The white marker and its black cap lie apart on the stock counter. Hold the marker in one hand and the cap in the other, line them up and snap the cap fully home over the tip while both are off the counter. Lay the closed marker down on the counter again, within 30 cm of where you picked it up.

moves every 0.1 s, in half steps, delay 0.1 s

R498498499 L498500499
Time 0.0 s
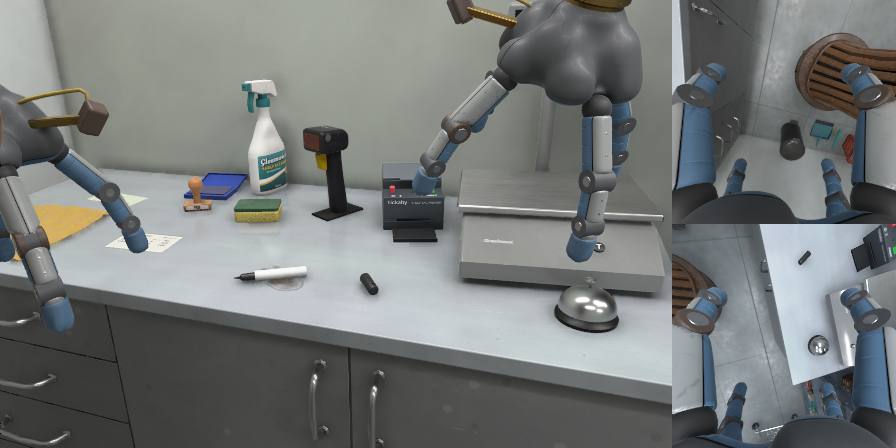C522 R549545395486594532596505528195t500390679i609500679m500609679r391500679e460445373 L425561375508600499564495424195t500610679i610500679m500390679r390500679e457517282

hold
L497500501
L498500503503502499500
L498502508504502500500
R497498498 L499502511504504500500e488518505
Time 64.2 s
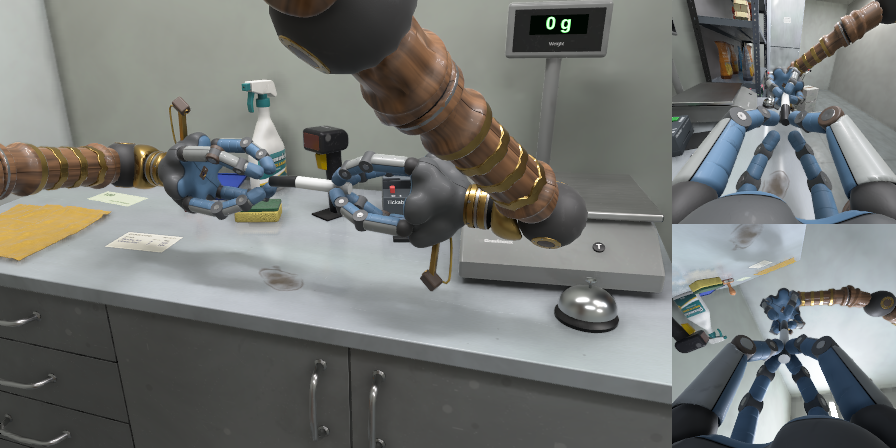C522 R503565447410500544481411460011t500485678i515501678m498516678r484499678e502501362 L470566463590499457468431435025t500523679i523500679m500478679r477500679e378532398

L500496496547500478500
L501498494516500493500
hold
hold
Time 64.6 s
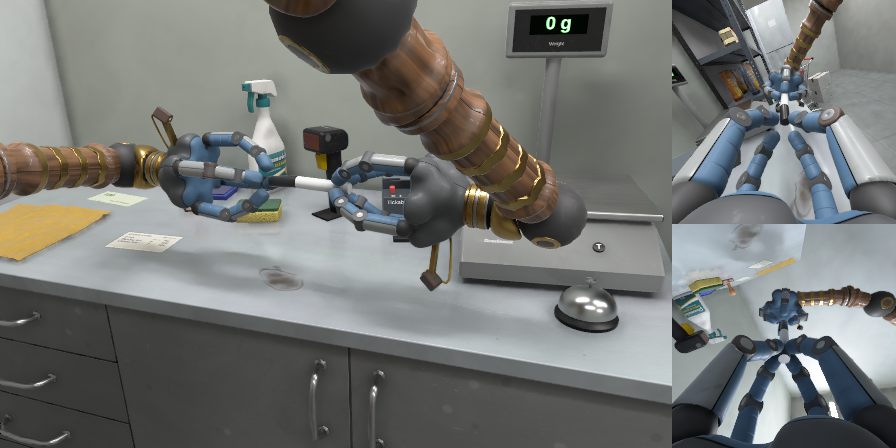C522 R503565447410500544481411460011t500485678i515501678m498516678r484499678e502501362 L470566464590499457461458418025t500523679i523500679m500478679r477500679e378532398

L502496492498500499500t500497500i497500500m500503500r503500500
L503496490497502496500t500495500i495500500m500506500r505500500
Lt500495500i495500500r505500500
L503496495t500495500i494500500m500506500r506500500
Lt500497499i495500498m500505498r505500498
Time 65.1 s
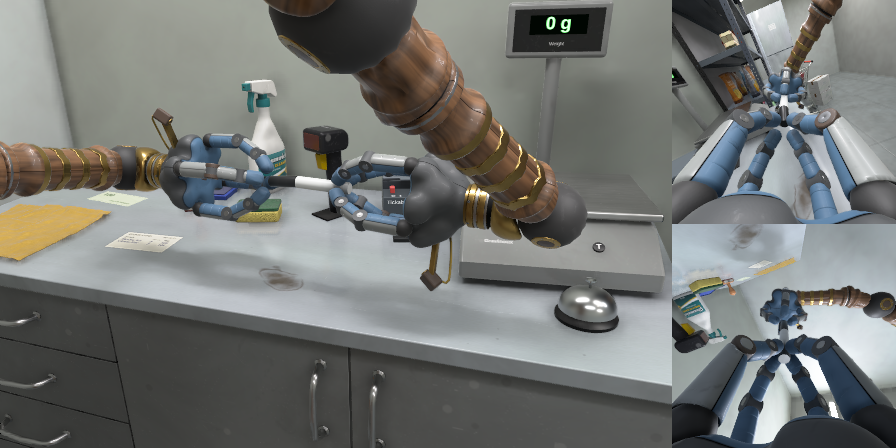C522 R503565447410500544481411460011t500485678i515501678m498516678r484499678e502501362 L470565463590497456459458419017t500518679i519500679m500482679r481500679e379531399

L504496493t500490495i486500492m500515492r514500492
L505496491t500498499i497500498m500504498r504500498
L505496491t500495497i492500496m500508495r508500496
L510496490t500500501i499500500m500501500r501500500
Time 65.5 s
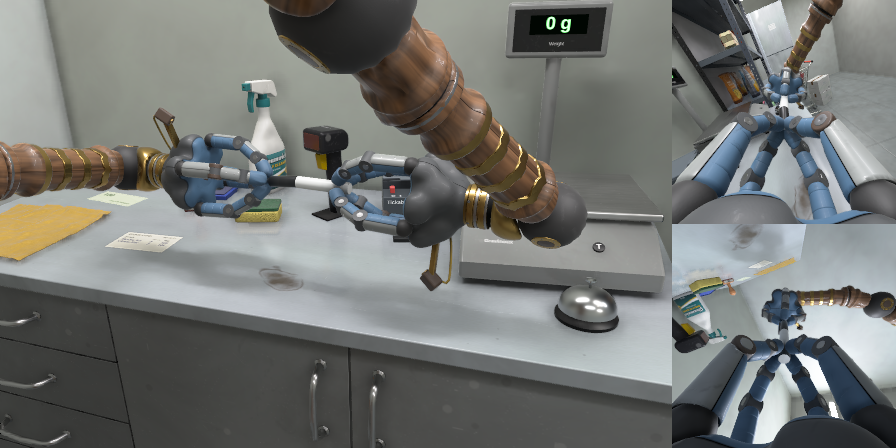C522 R503565447410500544481411460011t500485678i515501678m498516678r484499678e502501362 L471565463590497456459458419004t500513677i512500676m500489677r488500676e379531398

L516494488t500500501
Lt500499499i497500499m500503499r503500499
Lt500501500i501499501m500499501r499500501
Lt500497498i497499498m500504498r503499498
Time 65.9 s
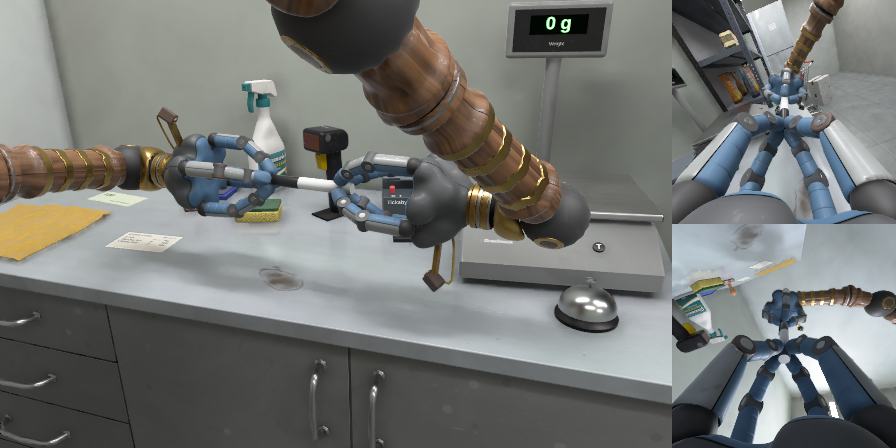C522 R504565447410500544480411460011t500486678i515501678m498516678r484499678e503501362 L472565462590497457460458419005t500513678i512501677m500489677r488501677e379532397

Lt500494497i493499496m500507496r507499496
L508498491
R491496500 Lm500508496
R488496500 L511498488r507500496
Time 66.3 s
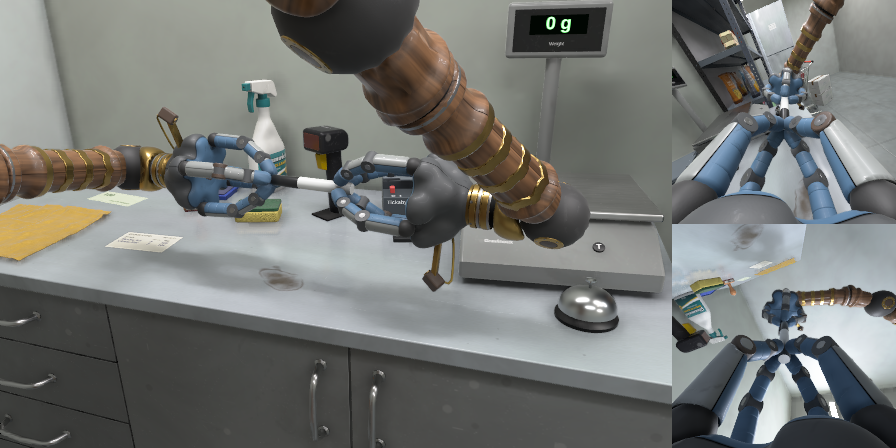C522 R503565447410500544480411460011t500486678i515501678m498516678r484499678e503501362 L472565462590497457460458419003t500511677i512500676m500489677r489500676e379532397

R486496501 L514498487
R484496505 L517498486
R481496505 L518498485
R476496505 L520498484i493500496
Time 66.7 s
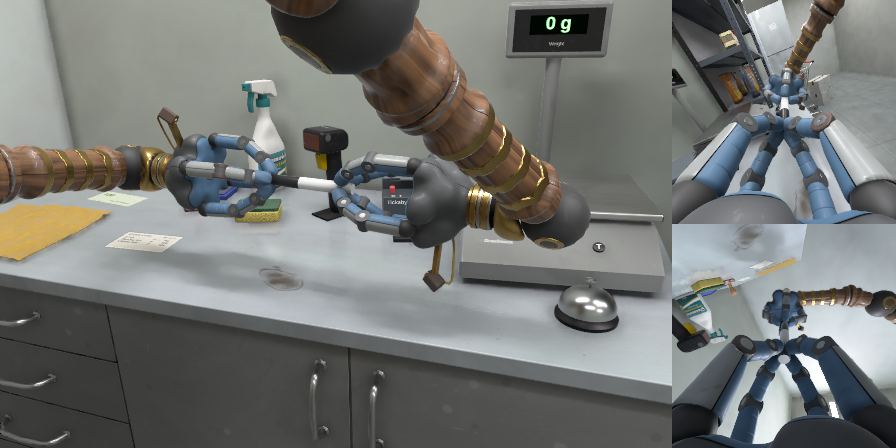C522 R504565447411500545480411460011t500486678i515501678m498516678r484499678e502501362 L473565462590497457460458419002t500511676i512500676m500489677r489500676e379532397

Lm500508495
Lt500498499i494500497m500507496r505501497
Lt500497499i493500497m500508496r507501497
Lt500496498i492501496m500509495r508501496
L520498484499500502500t500495498i491501495m500510494r509501496
L520498484483500509500i490500495m500511494r510501495
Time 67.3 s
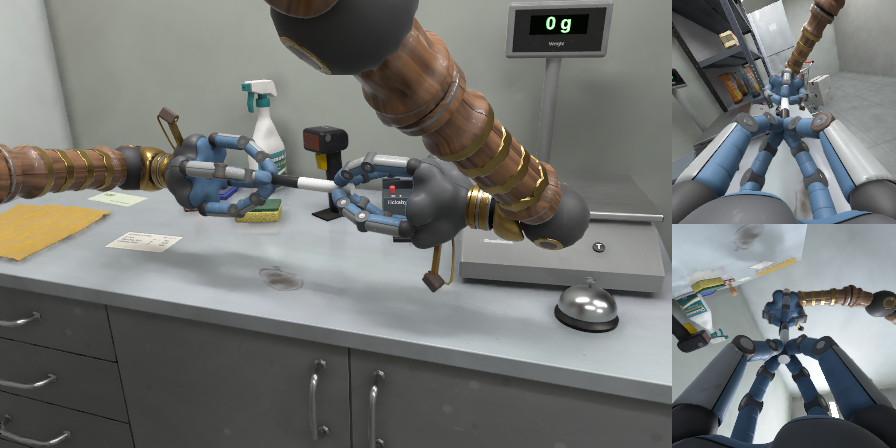C522 R503565447411500545480411460011t500486678i515501678m498516678r484499678e502501362 L473565462590497457460458419002t500510676i512500676m500489677r489499676e379532397

L520498484471500516500
L520498484479502513500i491500495m500510494r509501495
Lt500496498m499509494r508501496
Lt500497498i493500496m499508495r507501496
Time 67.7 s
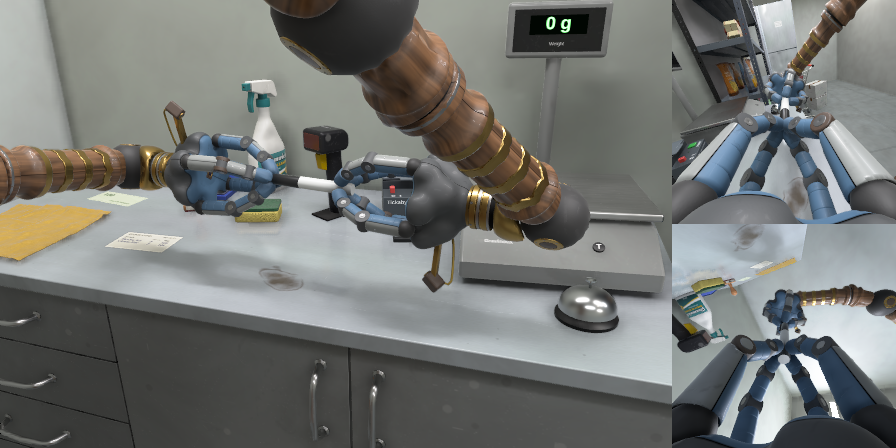C522 R503565447411500545480410460011t500485678i515501678m497516678r484498678e502501362 L473565462590498457463444426002t500510676i512500677m501489677r489499676e379533397

Lt500497499m499508496r506501497
L519500483
R480494503 L516500484503500499500t500496499i491501496m499510495r508501496
R483494502 L515498485508500498500t500496498
R486494501 L511498488509500496500t500497498i492501496m500509495r507501496
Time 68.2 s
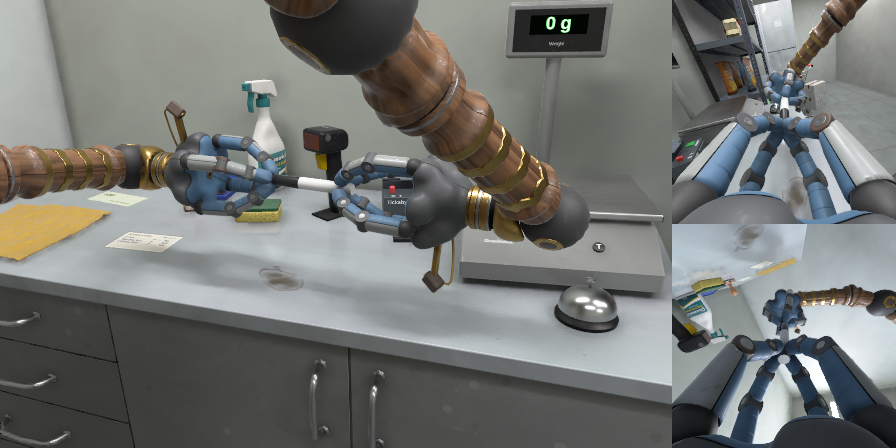C522 R503565447411500545480410460011t500485678i515501678m498516678r484498678e502501362 L472565462590498457463444426002t500510676i512499676m500488677r489499676e379533397

R488496500 L510498490509500496500t500498499i494501497m500507496r506501497
R491496500 L508498491508500498500i495501498m500506497r505501498
R494496499 L507498492508500498500t500498500r504501498
Lt500498499i496500498m500505497
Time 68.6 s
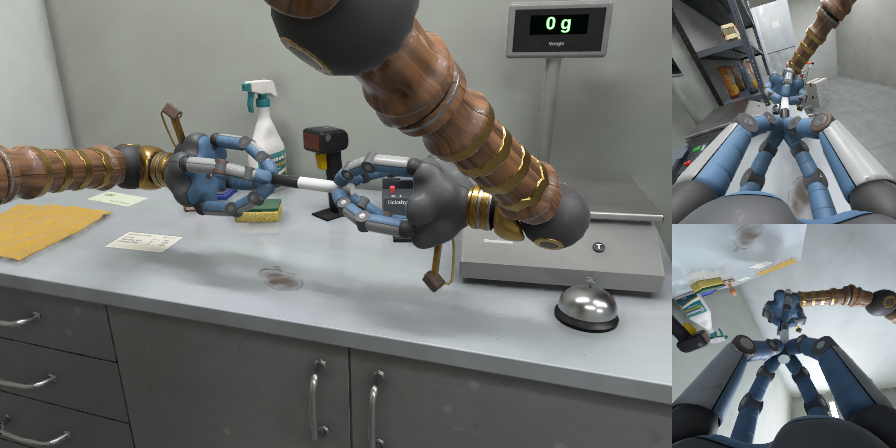C522 R504565447410500545480411460011t500485678i515501678m498516678r484498678e502501362 L472565462590498457462450422002t500511676i511500677m500489677r489500677e379533397

Lt500499499i497500498m500505497r503500498
Lt500501500i498500499m500503498r502500499
Li499500500m500502499r501500500
L505498491496500503500t500498500i496500498m500505497r504500498
R495496497 L505498491478500511500t500497499i494500497m500507496r506500497
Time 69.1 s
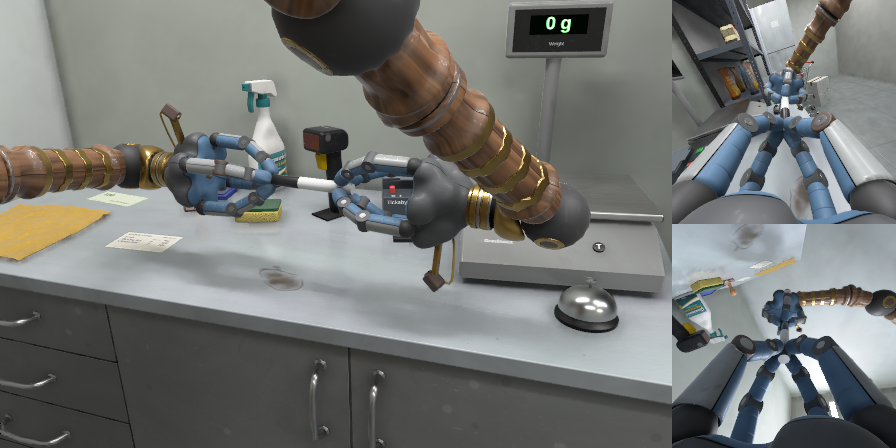C522 R504565447410500544480411460011t500485678i515501678m498516678r484498678e503501362 L472565462590498457462452421004t500511677i512500677m500488678r488500677e379533397

L505498491459502520500e501486514
L505498491438502529500t500499499i496501498m500505497r504501498e490478522
L504498493421502538500i498501499m500504498r502501499e492480518
L503498495415502542500t500500501m500503499e501484514
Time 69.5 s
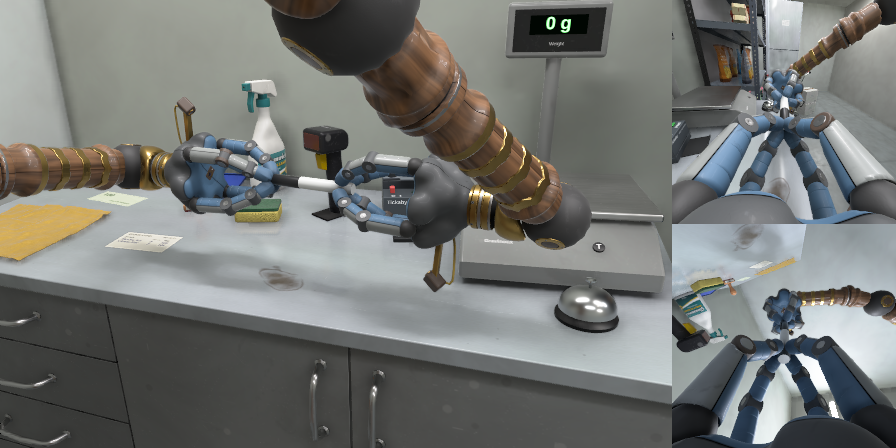C522 R504565446410500544481411460011t500485678i515501678m498516678r484498678e502501362 L472565462590498457472420446003t500511677i512500677m500488677r488500677e377532398

L504498493415502542500t500499500i497500499m500504498r503500499
L505496491415502542500t500498499i496500498r504500498
L507496492415500542500t500499499i497500498m500504498r503500498
L506498494415500542500t500501500i500500499m500502499r501500499
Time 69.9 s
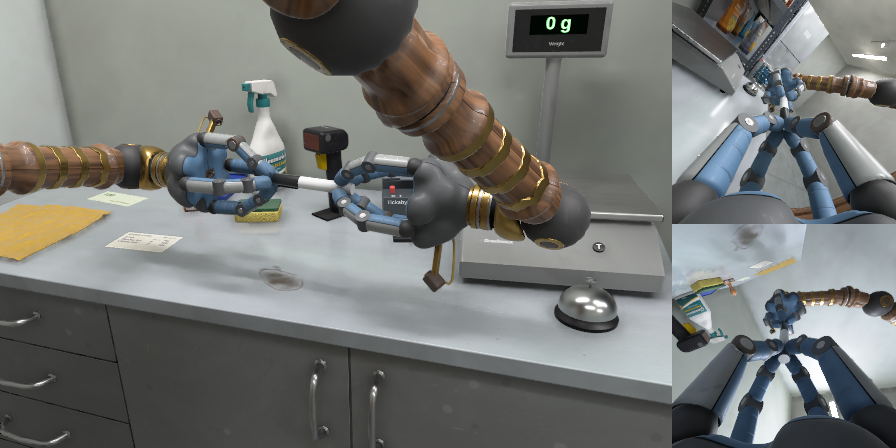C522 R504565447410500545480411460011t500485678i515501678m498516678r484498678e502501362 L472565462590498456502400508004t500511677i512500677m500488678r488500677e375531399

L504498493415502542500m500501499e508482514
L505496491415502542500t500499500i497500499m500503498r503500499e502480517
L504496493416502540500t500497499i494500497m500507496r506500497e503484515
L504498493422502537500t500496498i492500496m500509495r508501496e507488513
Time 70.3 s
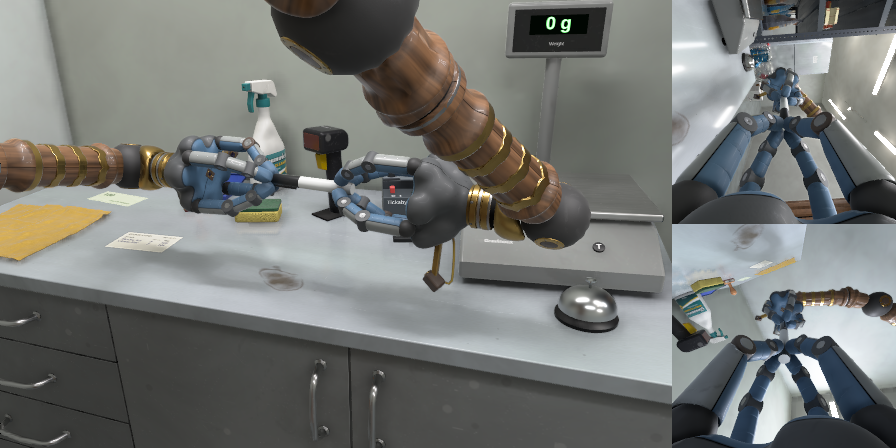C522 R504565447411500545480411460011t500485678i515501678m498516678r484498678e502501362 L472565462590498457530431566004t500511677i513500677m500488678r488499677e374530400

L504498493436502533500i493500496m500508496r506501496e508488511
L505496491452502524500t500498499i495500497m500506497r505501497e510488510
L505498491475500511500i495500498r504500498e513490510
Li496500498m500505497
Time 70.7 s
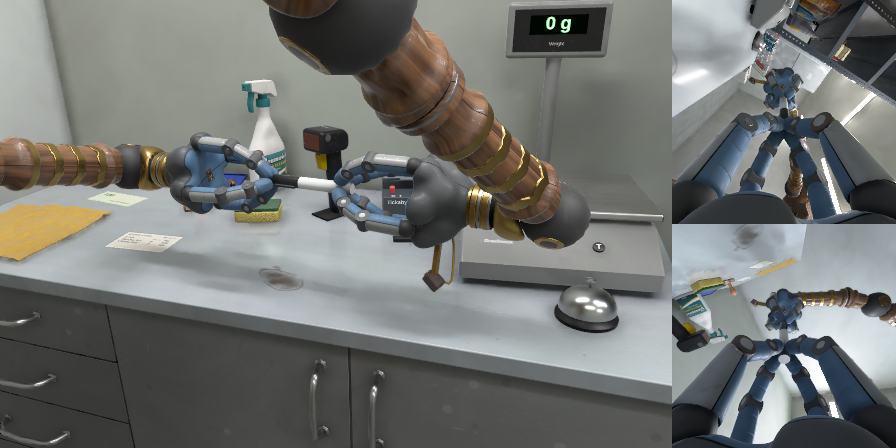C522 R504565447411500545480411460011t500486678i515501678m498516678r484499678e502501362 L472565462590498457541472587002t500511677i512500677m500489677r489500677e373529400

hold
Lt500499500m500504498r504500498
L505496491i497500499r503500499
R491496500 L508496491
R488496500 L511498488i498500499m500503498
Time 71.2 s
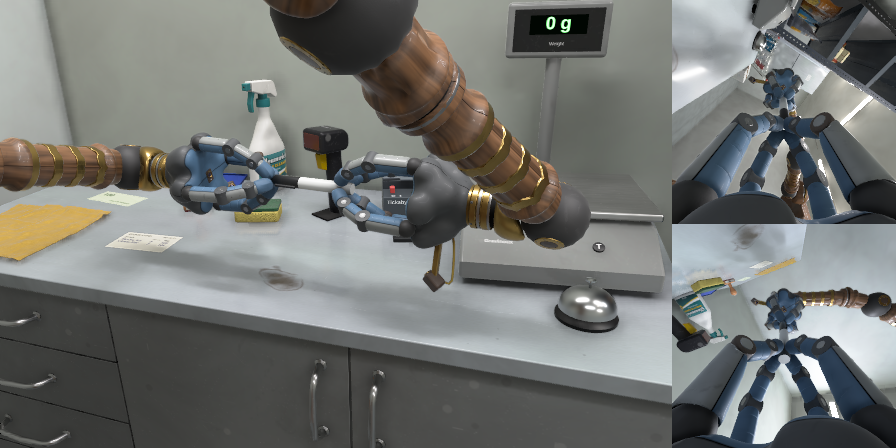C522 R504565447410500545480411460011t500486678i515501678m498516678r484499678e502501362 L472565462590498457541473587003t500511677i512500677m500488677r488500677e372529400

R486496501 L514498487t500501500m500502499r501501499
R485496503 L515498485t500502501i499501500m500501500r501501500
R481496505 L518498485t500501501m500502499
R479496504 L519498483t500499501i497501499m500504498r503501499
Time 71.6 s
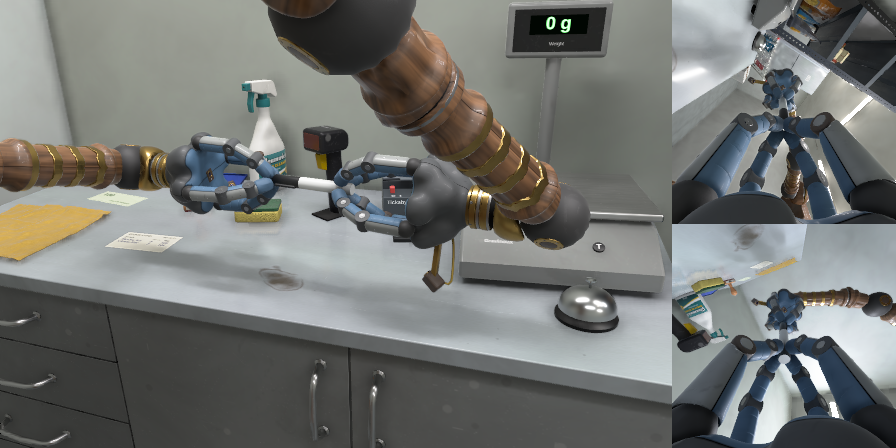C522 R503565447411500545480411460011t500486678i515501678m498516678r484499678e502501362 L473565462591498458540473588004t500511676i512499677m500488678r488499677e372530400

Lt500499500m500505497
L519498483m500504498
R478494506 Lt500501501i499501500m500503499r501501500
Lt500502501m500502499
L519498483505504498500i500501500r500501500
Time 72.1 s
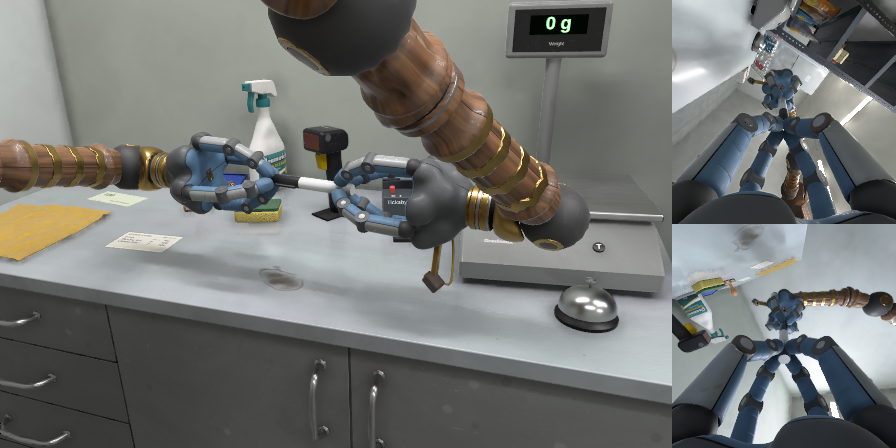C522 R503565447411500545480410460011t500486678i515501678m498516678r485499678e502501362 L473565462591498458540473588003t500510676i512499677m500487678r488499677e372530400

L521498482522504494500m500502499
L521498482531504490500
L520500481520504493500t500500501i497501499m500504498r503501499
Lt500499500i495501498m500507497r505501498
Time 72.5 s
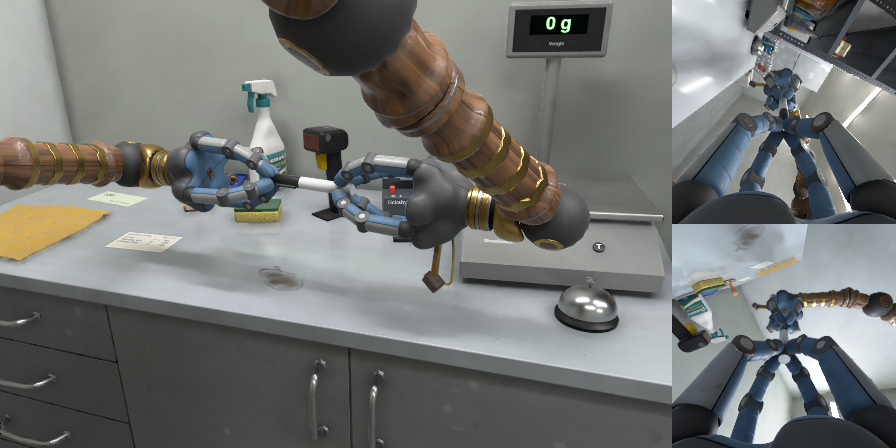C522 R504565447411500545480411460011t500486678i515501678m498516678r485499678e502501362 L473565462590499457539460583003t500510676i512499677m500487678r488499677e372530400

hold
Li496501498m500506497
L520498481505504498500t500500501i497501499m500504498r503501499
L520498481523506492500i498501499
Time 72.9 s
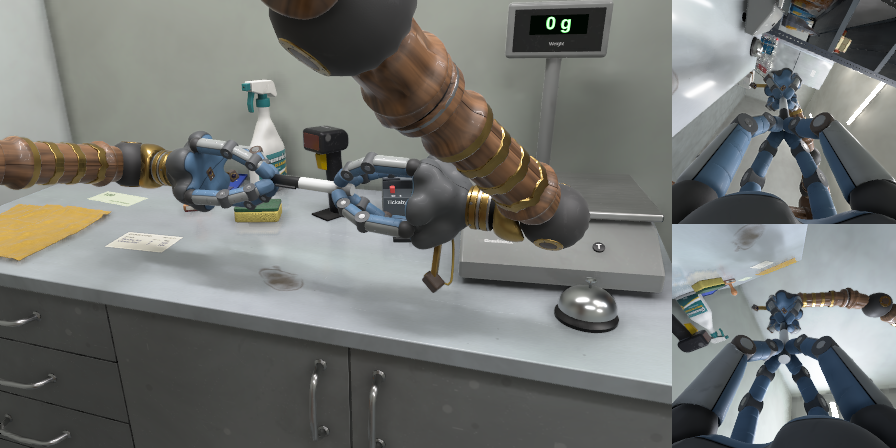C522 R503565447411500545480411460011t500486678i515501678m498516678r485499678e502501362 L473565462590499457539457582003t500510676i512499677m500488678r488499677e373529400

L521498482532506488500t500501501m500503498r502501499
L521498482521504491500t500502501i499501500m500502499r501501500
Li500501500
hold
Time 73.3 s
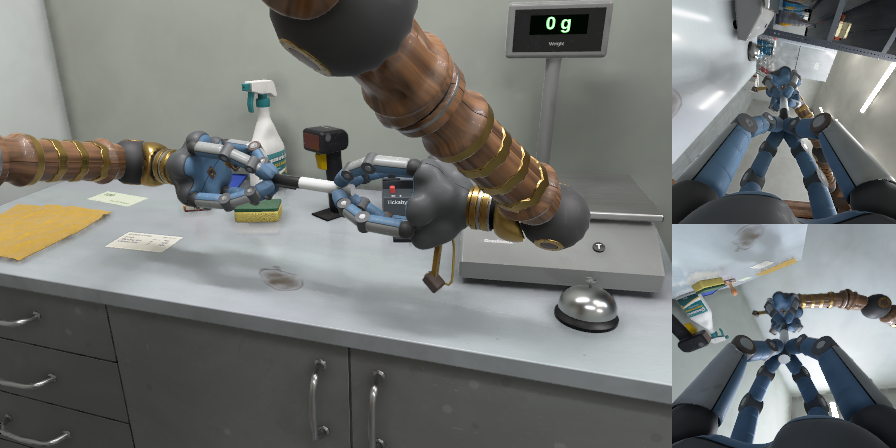C522 R504565447411500545480411460011t500486678i515501678m498516678r485499678e502501362 L473565462589500455537442573003t500510676i512499677m500487678r487499677e374528401

Li499501499m500503498r502501499
L519498483505502498500t500501501i497501499m500505498r503501499
L519498483523502492500r504501499
L519498483532504488500t500500501i495501498m500506497r505501498
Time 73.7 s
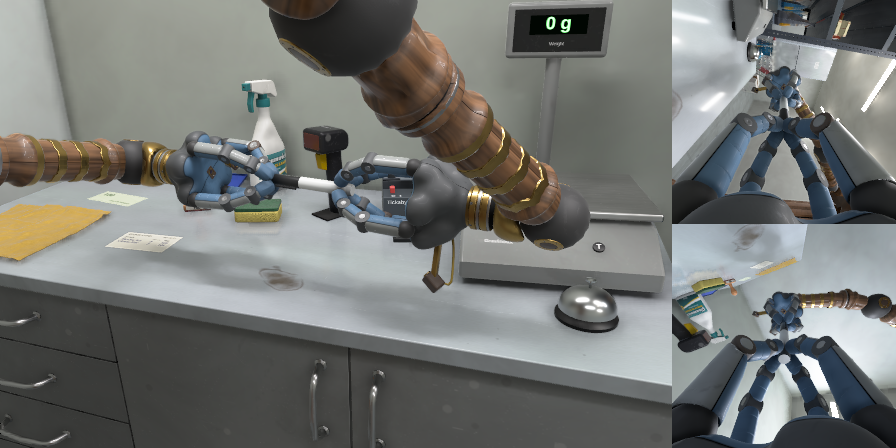C522 R503565447411500545480411460011t500486678i515501678m498516678r485499678e502501362 L473565462590500455535439571003t500510676i512499677m500487678r487499677e374529401

L519498483520504493500i496501498
Lt500501501i497501499m500505498r504501499
L520500481i498501499m500503498r502501499
Lt500502502i499502500
